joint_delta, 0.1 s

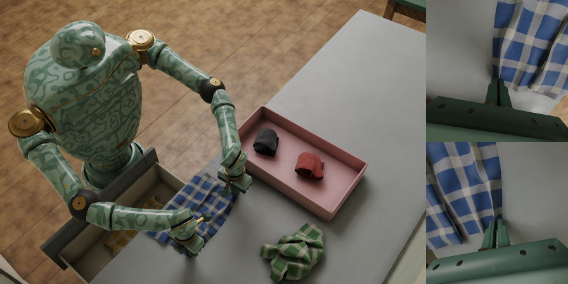R joints 87 14 -74 51 105 -109 -23, 654 -150 809, 1 -1 -100, 100 5 0, 5. L joints 88 13 -78 56 107 -107 -10, 637 111 810, 1 0 -100, -100 -7 -1, 2. Torso joints 231. Base. Camera 1081 -421 2047, -42 42 -80, 76 65 -6

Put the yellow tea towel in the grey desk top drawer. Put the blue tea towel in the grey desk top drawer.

R514523503551518476532495 L520516502539520475534499 B500500500
